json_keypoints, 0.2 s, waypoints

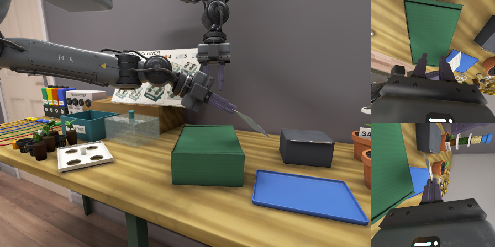R 484 -198 189, 89 3 -46, 46 12 88, 0. L 447 -93 238, -2 -17 -99, 99 -12 0, 32. Base. Camera 396 -776 294, -5 97 -24, 100 5 -2
{"right": {"points": [377.5, -201.0, 244.8, 479.3, -199.0, 180.4, 488.5, -196.5, 198.3]}, "left": {"points": [449.8, -73.2, 355.8, 473.1, -96.7, 237.6, 421.7, -90.3, 237.6]}, "base": [0.0, 0.0, 0.000]}

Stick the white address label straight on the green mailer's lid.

{"right": {"points": [346.2, -145.0, 244.1, 447.4, -159.8, 180.5, 456.7, -158.7, 198.2]}, "left": {"points": [454.5, -70.9, 355.8, 479.1, -92.9, 237.6, 427.4, -89.5, 237.6]}, "base": [0.1, -0.4, 0.000]}
